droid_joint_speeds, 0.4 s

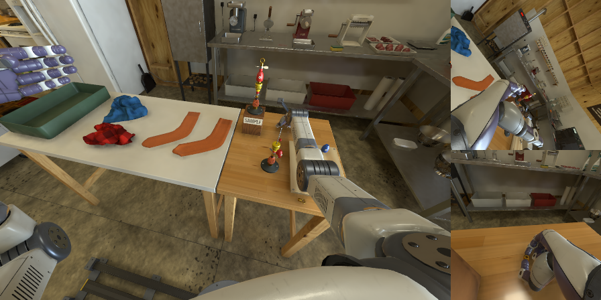R joints 49 22 11 39 4 -45 46, 761 -515 807, 43 26 -87, 53 -85 0, 3, tips 17 34 106, 18 58 108, 7 44 69, -10 41 61, -21 40 55. L joints 48 21 17 119 83 -92 93, 479 182 1299, -4 -100 7, -98 6 20, 96, tips 15 12 123, 21 -106 124, 4 -106 125, -13 -107 122, -28 -104 102. Torso joints 675. Camera 127 -22 1387, 66 -19 -73, -27 -96 0

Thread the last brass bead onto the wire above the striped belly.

[-0.46, 0.02, 0.02, 1.23, 0.19, -0.79, 0.01, 1.00, 0.000, 0.000, 0.000, 0.000, 0.000, 0.000, 0.000, 0.000, 0.000, 0.000, 0.000, 0.000, 0.000, 0.000, 0.000, 0.00, 0.00, 0.00, 0.00, 0.00, 0.00, 0.00, 0.00, 0.000, 0.000, 0.000, 0.000, 0.000, 0.000, 0.000, 0.000, 0.000, 0.000, 0.000, 0.000, 0.000, 0.000, 0.000, 0.001]
